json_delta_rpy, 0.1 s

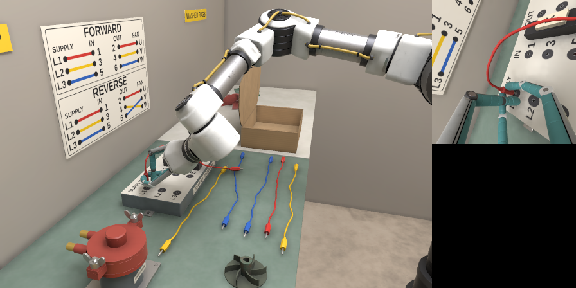R 720 -65 84, 76 -30 -57, -55 17 -82, 20, tips 0 27 181, 11 3 199, -10 3 199. Base. Camera 313 638 514, 27 -88 -40, -96 -29 0

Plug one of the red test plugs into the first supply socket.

{"arm": {"position": {"x": -0.3, "y": 0.0, "z": -2.5}, "rotation": {"roll": -0.1, "pitch": 0.0, "yaw": 3.3}, "grip": 0.02}}
